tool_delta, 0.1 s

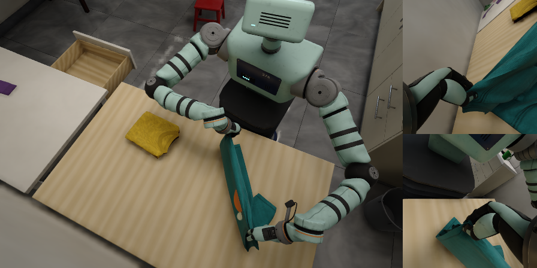R 96 848 416, -14 99 -3, 97 14 18, 0, tips 15 37 102, 18 49 105, 8 47 105. L 163 848 42, -13 99 -2, 98 14 17, 0, tips 14 -36 102, 17 -49 105, 2 -46 104. Base. Camera 995, -2 89 45, 100 2 0

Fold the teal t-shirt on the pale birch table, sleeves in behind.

R500490486493500500500t504530479i498475486m497488493 L500490486495500500500t504467478i499527485m502511494 B500500500
